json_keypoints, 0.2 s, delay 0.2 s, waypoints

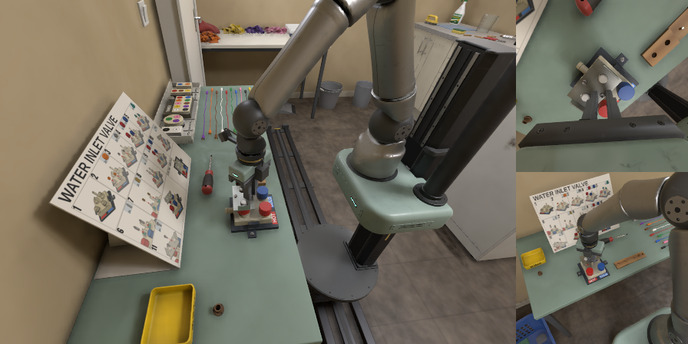R 466 121 910, 0 0 -100, -69 -72 0, 14. Base. Camera 515 555 1379, -11 -73 -67, -99 13 3
{"arm": {"points": [465.9, 121.4, 1029.5, 477.9, 133.2, 909.5, 454.5, 108.7, 909.5]}, "base": [0.0, 0.0, 0.000]}

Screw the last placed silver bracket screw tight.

{"arm": {"points": [465.9, 120.9, 1029.3, 463.5, 137.8, 909.4, 468.2, 104.3, 909.3]}, "base": [0.0, -0.6, 0.000]}
